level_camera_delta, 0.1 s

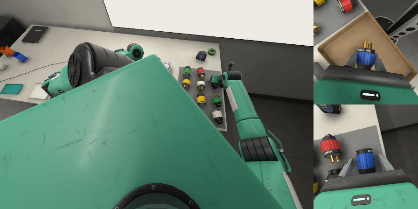R 407 673 478, 9 85 52, 98 1 -19, 78. L -46 586 374, 28 87 -41, -83 0 -56, 49. Camera 694, 0 91 41, 100 0 0

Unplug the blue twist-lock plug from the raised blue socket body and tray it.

R499491495500500500500 L500500500500500500490
